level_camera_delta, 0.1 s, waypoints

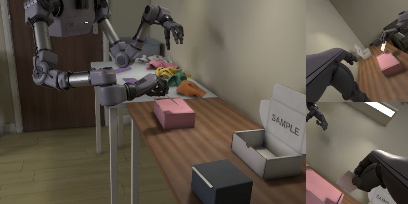R 49 352 1149, 75 55 38, 49 -84 25, 0, tips 15 41 123, 21 52 124, 5 52 125, -12 43 56, -28 40 51. L 108 234 1568, 17 91 -37, -38 41 83, 96, tips 15 12 123, 26 -105 124, 5 -107 125, -11 -40 66, -27 -37 59. Base. Camera 508, 1 32 95, 100 -3 0

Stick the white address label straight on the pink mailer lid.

R505500510t501508497i499494497m500496498r500500500l500499500 L500501500500501500500t500500500i500500500m500500501r500499499l500500499 B500500500
